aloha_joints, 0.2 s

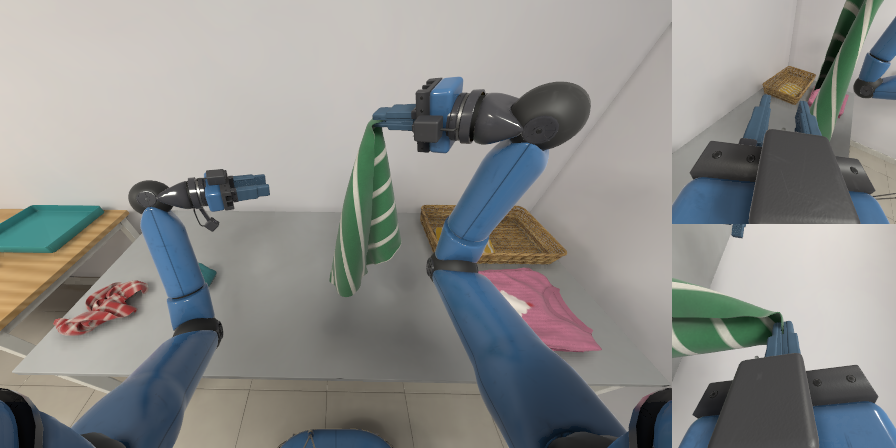R joints 7 62 127 59 -105 -95, 542 -84 1473, 62 76 -18, -7 28 96, 2. L joints 22 39 111 84 -94 -34, 591 182 1300, 42 -90 -12, -91 -41 -6, 36. Torso joints 668. Base. Head 0 42. Camera 114 0 1600, 74 0 -67, 0 -100 0
[0.382, 0.677, 1.931, 1.465, -1.645, -0.599, 0.38, 0.117, 1.083, 2.215, 1.034, -1.835, -1.664, 0.02, 0.668, 0.000, 0.000, 0.000, 0.000, 0.734]

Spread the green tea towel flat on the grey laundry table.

[0.365, 0.672, 1.888, 1.511, -1.643, -0.504, 0.38, 0.121, 1.088, 2.204, 1.053, -1.829, -1.668, 0.00, 0.668, 0.000, 0.000, 0.000, 0.000, 0.736]
